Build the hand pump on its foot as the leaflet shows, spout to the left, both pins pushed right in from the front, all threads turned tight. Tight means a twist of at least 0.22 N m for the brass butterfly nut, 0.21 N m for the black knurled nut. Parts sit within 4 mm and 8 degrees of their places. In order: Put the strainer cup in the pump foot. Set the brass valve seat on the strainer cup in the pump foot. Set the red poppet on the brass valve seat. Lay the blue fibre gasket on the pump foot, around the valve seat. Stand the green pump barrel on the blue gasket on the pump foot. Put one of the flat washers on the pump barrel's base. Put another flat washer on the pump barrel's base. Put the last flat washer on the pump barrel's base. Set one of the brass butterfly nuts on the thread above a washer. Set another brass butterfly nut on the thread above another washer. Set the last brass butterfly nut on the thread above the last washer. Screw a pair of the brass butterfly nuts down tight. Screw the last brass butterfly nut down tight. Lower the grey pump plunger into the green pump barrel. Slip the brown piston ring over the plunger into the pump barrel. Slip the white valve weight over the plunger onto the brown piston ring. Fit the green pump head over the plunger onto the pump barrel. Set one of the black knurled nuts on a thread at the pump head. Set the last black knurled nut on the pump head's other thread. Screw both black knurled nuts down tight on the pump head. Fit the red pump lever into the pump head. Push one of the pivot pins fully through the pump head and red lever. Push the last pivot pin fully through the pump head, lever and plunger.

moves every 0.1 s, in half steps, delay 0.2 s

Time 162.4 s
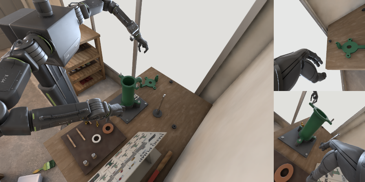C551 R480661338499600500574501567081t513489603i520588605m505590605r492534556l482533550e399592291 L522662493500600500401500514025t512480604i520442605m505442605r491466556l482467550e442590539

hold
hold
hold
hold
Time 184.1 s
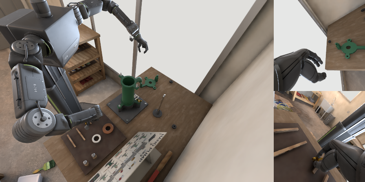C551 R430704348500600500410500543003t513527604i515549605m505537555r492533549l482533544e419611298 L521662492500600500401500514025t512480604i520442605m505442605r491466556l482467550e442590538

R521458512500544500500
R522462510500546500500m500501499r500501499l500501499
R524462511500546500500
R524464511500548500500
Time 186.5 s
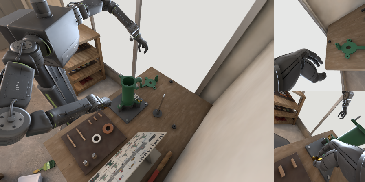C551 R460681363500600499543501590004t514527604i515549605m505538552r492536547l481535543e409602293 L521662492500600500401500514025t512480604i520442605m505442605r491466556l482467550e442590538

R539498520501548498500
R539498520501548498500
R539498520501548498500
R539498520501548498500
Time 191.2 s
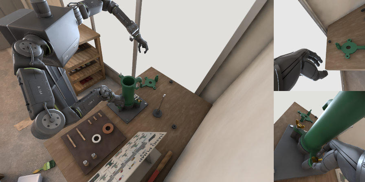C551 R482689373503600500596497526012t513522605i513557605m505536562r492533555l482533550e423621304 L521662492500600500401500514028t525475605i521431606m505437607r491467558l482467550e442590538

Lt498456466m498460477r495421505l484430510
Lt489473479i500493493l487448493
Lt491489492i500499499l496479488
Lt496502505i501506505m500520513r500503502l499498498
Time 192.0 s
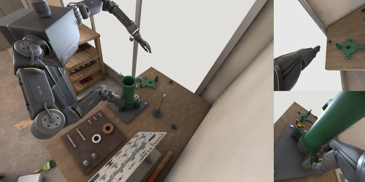C551 R482689373503600500596497526012t513522605i513557605m505536562r492533555l482533550e423621304 L521662492500600500401500514003t546419571i523392593m503415607r487408600l466410582e442590538

Lt490505501i500506503l507518462
Lt497503501m500500494l503500482
Lt500502501i500504502m500499496r500500495l501499494
R498488499 L488498481t500502501r500499496
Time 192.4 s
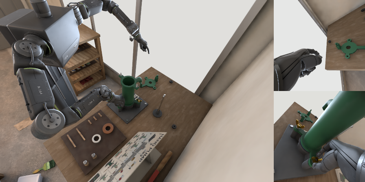C551 R482689373503600500596497526012t513522605i513557605m505536562r492533555l482533550e423621304 L521662492500600500401500514000t528432579i524405601m505467558r492470554l481469549e442590538

R498472499 L470498453t500502500l500500499
R493456496500498500500 L451498421501500503500t500501500m500500499r500499498
R486450492499494502500 L436498399t500501500
R467458481499488506500 L427500386500500504500
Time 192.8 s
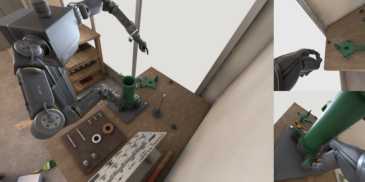C551 R482687373503600500596497526012t513522605i513557605m505536562r492533555l482533550e423621304 L519662488500600500401500514000t528434579i524408602m505466554r492469550l482468546e442591538

R444478465496478511500 L424498380500500504500e548496468
R426494455495472516500e449452461 L422500379e563494458
R423502453495470516500 L422498379500500504500
R438502464496476514500 L422498379500502504500
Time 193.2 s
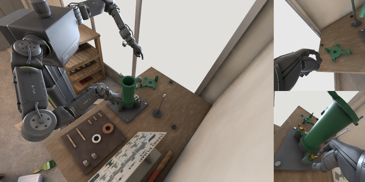C551 R476681370499600498594501534012t513522605i513557605m505536562r492533555l482533550e420616300 L507662469498600500401498514000t528435580i524408602m505466554r492469549l481468546e447591535

R461502480 L424500380500502504500
L425500381e582508409
L425504381500500504500e587494389
R498500499 L425512381500500504500e588482364
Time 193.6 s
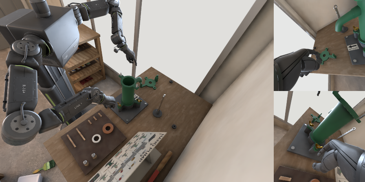C551 R467681364492600496589508546012t513522605i513557605m505536562r492533555l482533550e412609295 L494662449496600501401496515000t528435580i524408602m505466554r492469549l481468546e459591525

L426526384500500504500e582474346
L429544390500500504500e569476332
L433564397500500504500e553486320
L443576414e535506340
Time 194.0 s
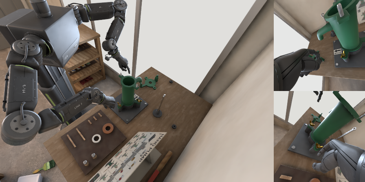C551 R467681364492600496588509546012t513522605i513557605m505536562r492533555l482533550e412609295 L482665429494600501401494514000t528435580i524408602m505466554r492469549l481468546e474589504

L457582438e520534382
L474568464499502502500e507540432
L486542485
hold
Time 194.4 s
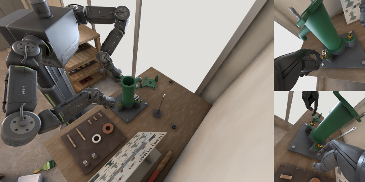C551 R466681364492600496588509546012t513522605i513557605m505536562r492533555l482533550e412609295 L473677415492600501401492514000t528435580i524408602m505466554r492469549l481468546e481590477

L497504501500500500500
hold
hold
hold
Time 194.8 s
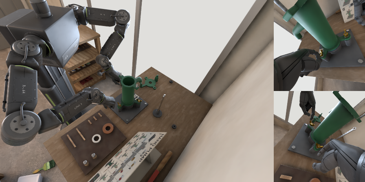C551 R466681364492600496588509546012t513522605i513557605m505536562r492533555l482533550e412609295 L472681414491600501402491515000t528435580i524408602m505466554r492469549l481468546e481593473

hold
R498498503 L500498504
hold
L500500504
hold
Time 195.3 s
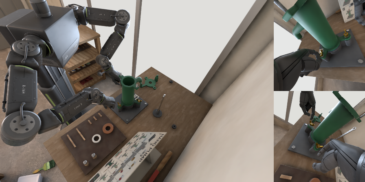C551 R466681364492600496588509546012t513522605i513557605m505536562r492533555l482533550e411609295 L472681414491600501402491515000t528435580i524408602m505466554r492469549l481468546e481593473

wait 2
Ri500501500 L498498503
Rt512505500i499509501m500500505r500500501
Rt532520493i500529497m498509527r499500513l500499503
Rt542536481i505551486m496545543r496522540l497506525
Rt532548468i507550479m498582526r492565540l490535538
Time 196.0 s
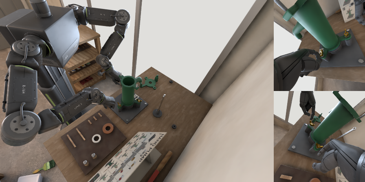C551 R466681364492600496588509546013t515522605i513559606m505536563r492533555l482533550e412609295 L472681414491600501402491515000t528435580i524408602m505466554r492469549l481468546e481593473

Rt505551462i508533481m500581501r494583517l481564523
Rt490537471i506516487r497567492l485562502
Rt490517487i504504496l494537488
Rt494502500i502498503m500501500l500510493
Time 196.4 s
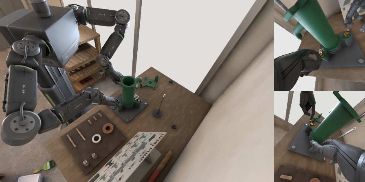C551 R466681364492600496588509546029t560569576i519613589m502607602r485587601l471560589e412609295 L472681414491600501402491515000t528435580i524408602m505466554r492469549l481468546e481593473

Rt497493509i502488510m500459516r501482510l500495503
Rt491487514i502484512m501419499r504436510l506464511
Rt484483514i502481512m501417466r506416478l514437491
Rt483486509m500448451r505436455l514442467
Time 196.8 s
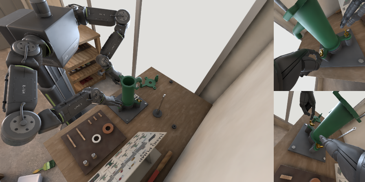C551 R466681364492600496588509546018t548585565i523614588m503616597r486614589l466596578e412609295 L472681414491600501402491515000t528435580i524408602m505466554r492469549l481468546e481593473

Rt487491504r502473452l512469459
Rt494498499i500494503l506495473
Rt498498500m500500494l501501491
R498502503m500501496l500501497 L499502502
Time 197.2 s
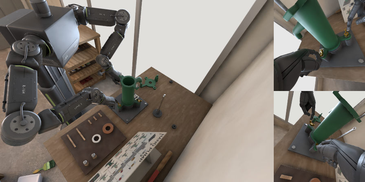C551 R466681364492600496588509546000t532569579i525597600m504534564r492532564l480532563e412609295 L472681414491600501402491515000t528435580i524408602m505466554r492469549l481468546e481593473

R500512504t500498501l500500499 L496510502
R500524507l500500499 L496522502
R500530507m500500499 L497528505
R499530506 L498530503
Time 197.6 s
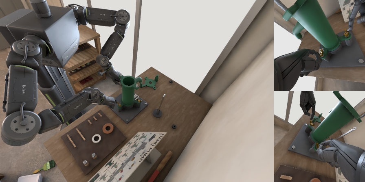C551 R466682364492600496588509546000t528566579i524592602m504534554r491531549l481532546e412610295 L472682414491600501402491515000t528435580i524408602m505466554r492469549l481468546e481594473

R498524499 L498524499
R498516496 L495518497
R499508513 L505508512
R503502534 L516502528e499490525
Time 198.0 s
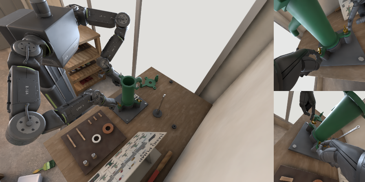C551 R467687365492600496588509546000t528566579i524592602m504534554r491531549l481531546e413612296 L472686414491600501402491515000t528435580i524408602m505466554r492469549l481468546e481598472

R517498542 L533500531e499484530
R531498534 L540500518e500484521
R542498515i500502499 L543498497e501486503
R545498498 L539498481i499497499
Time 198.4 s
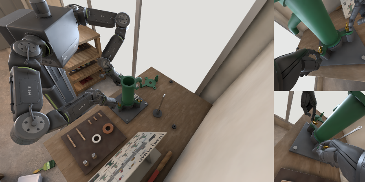C551 R468688368492600496588509546000t528566579i524590603m504534554r491531549l481531546e416614298 L474688417491600501402491515000t528435580i525409602m505466554r492469549l481468546e481597475

R539500481i500505498 L525498464
R526500467 L512500456
R509500457i499504499 L488500456i501494498e499522469
R492498454i498503499 L473500463i502495498
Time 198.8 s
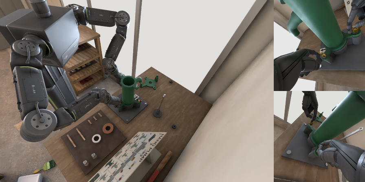C551 R474688369492600496588509546000t528566579i525589603m504534554r491531549l481531546e420615300 L480688416491600502402491515000t528435580i523412603m505466554r492469549l481468546e481596474

R474498462 L458498476i503496498
R461498475 L451498493i503499500
R453500494i498499501 L452498511
R454500512i498496502 L459500527i503502501
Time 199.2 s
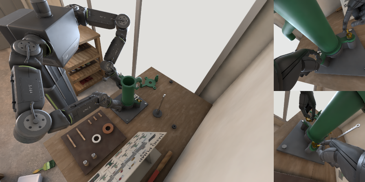C551 R475688362492600496588509546000t528566579i525596600m504534554r491531549l481531546e416612298 L479688409491600501401491514000t528435580i523403600m505466554r492469549l481468546e481599470

R462500529i499494503 L476500542i501504502
R473500542500498500500i501496502 L494500547i500506502e501490535
R494498547i501495502 L513500545
R510500547i503496501e540514518 L529500538i498506502
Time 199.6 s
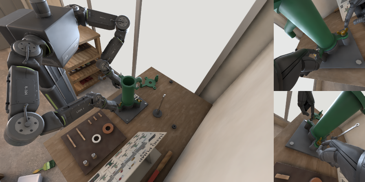C551 R468688362492600496589509545000t528566579i521597600m504534554r491531549l481531546e412612296 L472688411492600501402492515000t528435580i527401599m505466554r492469549l481468546e481601471

R528498539i504498501 L539500520500498500500i497506502e498496531
R541500526i503501500 L545500505
R545498505i503502499 L541500485i497501501
R543500486i502503499 L531500470i497498500
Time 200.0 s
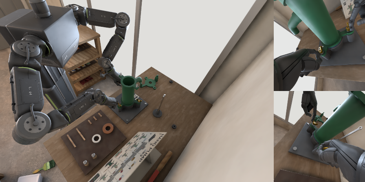C551 R468688368492600496588509546000t528566579i521589603m504534554r491531549l481531546e417615299 L475688417491600501402491516000t528435580i528409602m505466554r492469549l481468546e481598477

R530498469 L512500459i497495499
R516498456i500505498 L496500454i498495499
R496500454 L477500459i500495499
R480500459i499504498 L462498469i501496499
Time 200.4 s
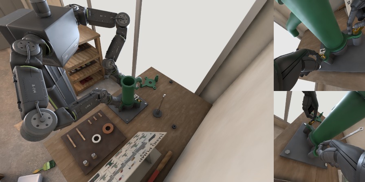C551 R475688368492600496588509547000t528566579i526588604m504534554r491531549l481531546e420614300 L481688414491600501401491514000t528435580i522415604m505466554r492469549l481468546e481599476

R464500470i498502499 L452498486i502496499e500508477
R453500485 L450498503i503498499
R450500506i497498502 L458500522i504500500
R457498523i497496502 L467500537i504504501
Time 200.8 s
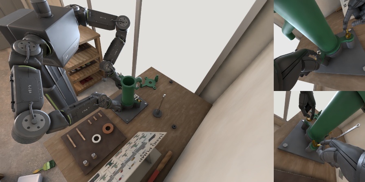C551 R474688361492600496588509547000t528566579i527596600m504534554r491531549l481531546e415612297 L477688409491600501401491514000t528435580i519405601m505466554r492469549l481468546e481601471

R471498539i499494503 L487500546i503505502
R488500549i501494502 L507500548i501506502
R507500548i501496502 L525500540e500482539
R523500543 L538500526i499504502e499482525
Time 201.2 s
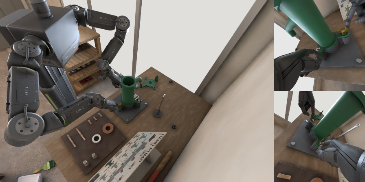C551 R467688363492600496588509546000t528566579i521595601m504534554r491531549l481531546e412613296 L472688413492600501401491515000t528435580i526404600m505466554r492469549l481468546e481602473

R538498526i502501500 L544500507i497501501e500484507
R545498510i503501500 L544500488i497500500
R543498490i504505498 L532500472i498498499
R536498474i502506497 L518500460i498495498
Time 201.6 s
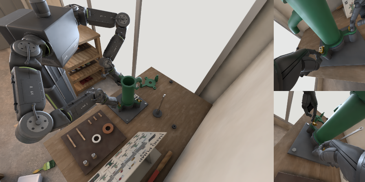C551 R470689370492600496588509546000t528566579i522587604m504534554r491531549l481531546e418616299 L477688417491600501402491515000t528435580i527412603m505466554r492469549l481468546e481599478

R518500460i501506497 L500500456i500492498
R502500453 L481498457
R483500458i499503499 L464498466i502494498e500508463
R467500465e467482481 L455498481i502496498
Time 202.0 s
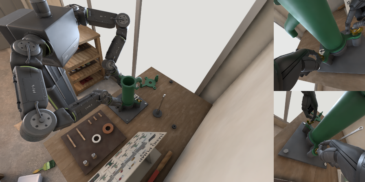C551 R476689367492600496588509547000t528566579i527591602m504534554r491531549l481531546e420614300 L481689413491600501401491514000t528435580i521412603m505466554r492469549l481468546e481600474

R454500483i498501500 L452498500i502499499
R452498500i497497502 L454498520i503502501
R456498521i497495503 L467500534i503502501
R466498536i498493503 L481500545i502504502
